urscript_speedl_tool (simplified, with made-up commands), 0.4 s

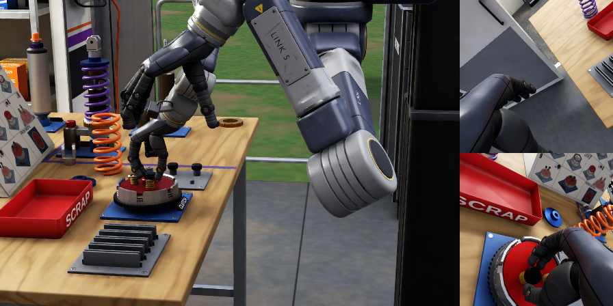R -177 515 1565, 0 100 0, -84 0 54, 28, tips 14 25 124, 24 67 125, 6 68 125, -9 40 63, -21 39 57. L -86 275 1088, 0 100 0, 99 0 -15, 96, tips 15 12 123, 21 -106 124, 4 -106 125, -13 -107 122, -28 -104 102. Base. Camera 603, 0 29 96, 100 1 0

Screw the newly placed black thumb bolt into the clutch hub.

right: speedl(in_tool([-0.004, -0.002, 0.002, 0.00, -0.02, -1.68]), a=5)
right: rq_move(201)
right: set_thumb([0.002, 0.010, 0.003])
right: set_index([0.000, -0.010, 0.000])
right: set_middle([0.000, -0.010, 0.003])
right: set_ring([0.000, -0.002, 0.004])
right: set_little([-0.001, 0.000, 0.004])
left: speedl(in_tool([0.001, 0.000, 0.000, 0.00, 0.00, 0.00]), a=5)
left: rq_move(0)
left: set_thumb([0.000, 0.000, 0.000])
left: set_index([0.000, 0.000, 0.000])
left: set_middle([0.000, 0.000, 0.000])
left: set_ring([0.000, 0.000, 0.000])
left: set_little([0.000, 0.000, 0.000])
set_base([0.000, 0.000, 0.000])
